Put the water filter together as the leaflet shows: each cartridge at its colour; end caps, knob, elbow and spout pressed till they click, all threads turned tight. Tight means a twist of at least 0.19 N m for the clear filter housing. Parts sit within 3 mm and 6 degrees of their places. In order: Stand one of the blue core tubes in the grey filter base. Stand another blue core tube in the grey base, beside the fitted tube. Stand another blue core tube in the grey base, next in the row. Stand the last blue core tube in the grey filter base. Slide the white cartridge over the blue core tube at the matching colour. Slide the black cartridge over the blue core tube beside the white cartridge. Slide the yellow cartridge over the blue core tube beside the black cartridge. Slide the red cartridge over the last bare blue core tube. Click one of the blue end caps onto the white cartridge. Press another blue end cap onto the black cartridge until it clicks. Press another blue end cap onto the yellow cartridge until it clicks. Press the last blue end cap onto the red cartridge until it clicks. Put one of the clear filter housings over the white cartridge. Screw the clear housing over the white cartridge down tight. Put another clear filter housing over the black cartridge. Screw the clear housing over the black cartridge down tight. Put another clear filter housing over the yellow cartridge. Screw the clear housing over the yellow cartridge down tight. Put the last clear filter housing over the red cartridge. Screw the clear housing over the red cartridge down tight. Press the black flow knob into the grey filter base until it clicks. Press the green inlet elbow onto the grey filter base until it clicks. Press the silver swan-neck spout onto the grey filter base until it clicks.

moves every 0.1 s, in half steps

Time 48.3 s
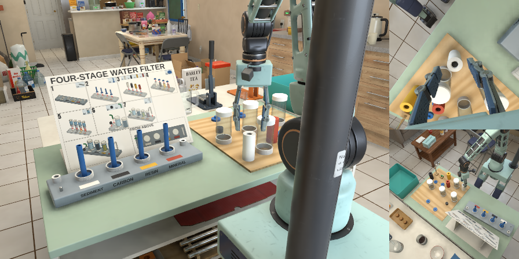C523 R539589464500600500401500511062e545472390

R496530501
R496538501
R500538500
R500530500500500500500
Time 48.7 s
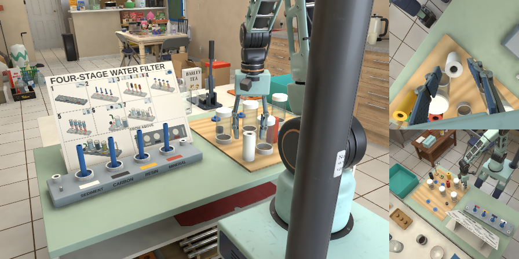C523 R539597464500600500401500511062e543474394

R500520500
R500510500
R500504500
hold
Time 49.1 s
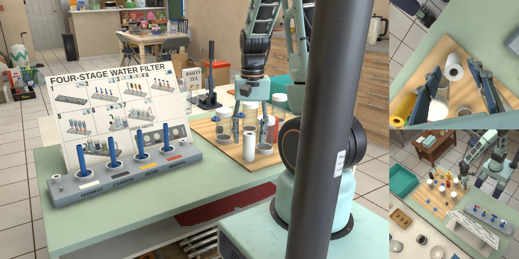C523 R539600464500600500401500511062e542474396

R500500500500500500465
hold
hold
hold
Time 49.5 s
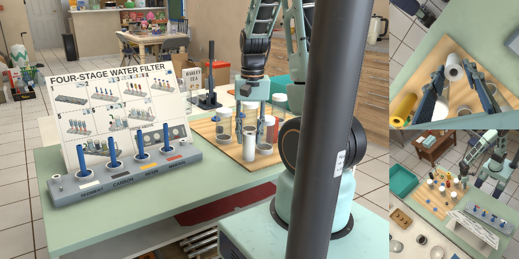C523 R539600464500600500401500511036e542474396

hold
hold
hold
hold
R486480496500498500500
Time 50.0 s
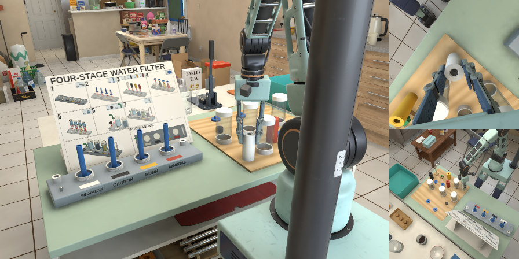C523 R539600464500600500401500511036e542474396

R471460491500494500500
R442450485500486500500
R416452479498478500500
R402454477498476500500
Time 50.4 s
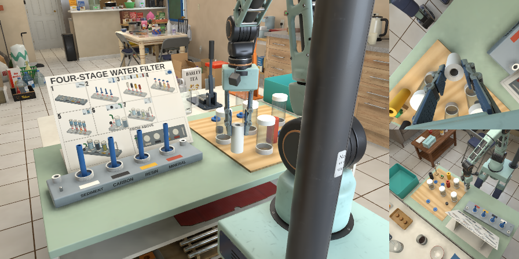C523 R530591462500600500400500503036e543472389

R401458475500476500500
R401462475500474502500
R397462474500474502500
R397464474498474502500
